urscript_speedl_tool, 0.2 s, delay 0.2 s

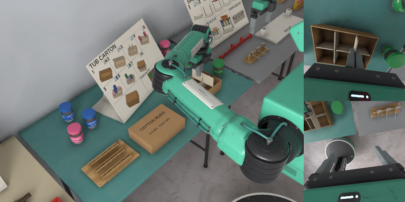R 407 719 1200, 0 100 0, 71 0 71, 110. L 157 935 1171, 1 100 0, 69 -1 72, 2. Base. Camera 1028, -4 68 73, 100 7 0

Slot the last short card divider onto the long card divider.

speedl(in_tool([0.000, 0.000, 0.000, 0.00, 0.00, 0.00]), a=5) # right
rq_move(0) # right
speedl(in_tool([0.000, -0.003, 0.065, 0.00, 0.00, 0.00]), a=5) # left
rq_move(255) # left
set_base([0.000, 0.000, 0.00])
